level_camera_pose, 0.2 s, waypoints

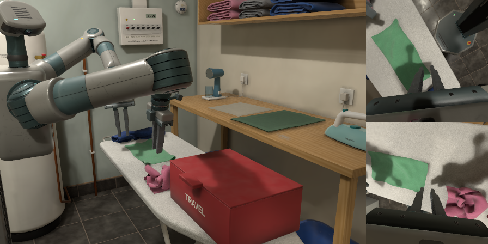R -105 413 1185, -10 98 16, 51 19 -84, 23. L -269 414 1385, 8 99 -10, -99 7 -8, 23. Base. Camera 1369, 0 25 97, 100 2 0
R474603546490598516551519416023 L433603596508599490401507492023 B500500500

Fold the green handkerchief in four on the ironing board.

R482602551485598510548516414026 L439602587511599493403512523026
